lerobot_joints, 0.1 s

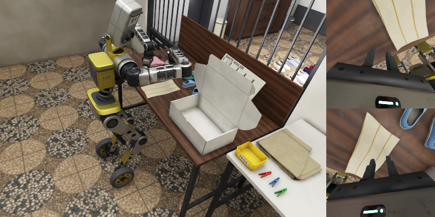R joints 96 21 -98 94 96 -83 29, 438 -40 888, 0 0 -100, 69 -72 0, 31. L joints 107 36 -108 128 97 -75 42, 315 102 888, -1 0 -100, -73 -69 1, 31. Torso joints 345. Base. Camera -437 -1236 1824, 44 63 -64, 86 -51 8
{"right_j1.pos": 96.4, "right_j2.pos": 20.5, "right_j3.pos": -98.5, "right_j4.pos": 94.0, "right_j5.pos": 95.7, "right_j6.pos": -83.2, "right_j7.pos": 28.8, "right_grip.pos": 28, "left_j1.pos": 107.3, "left_j2.pos": 36.0, "left_j3.pos": -108.3, "left_j4.pos": 128.2, "left_j5.pos": 96.7, "left_j6.pos": -75.1, "left_j7.pos": 42.4, "left_grip.pos": 28, "t1.pos": 344.6, "forward.pos": 0.0, "left.pos": 0.0, "turn_left.pos": 0.0}

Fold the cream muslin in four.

{"right_j1.pos": 97.5, "right_j2.pos": 25.0, "right_j3.pos": -97.7, "right_j4.pos": 99.5, "right_j5.pos": 95.9, "right_j6.pos": -84.7, "right_j7.pos": 20.9, "right_grip.pos": 32, "left_j1.pos": 107.7, "left_j2.pos": 37.2, "left_j3.pos": -107.1, "left_j4.pos": 126.4, "left_j5.pos": 97.7, "left_j6.pos": -76.7, "left_j7.pos": 30.6, "left_grip.pos": 32, "t1.pos": 344.6, "forward.pos": -0.1, "left.pos": 0.0, "turn_left.pos": 0.0}
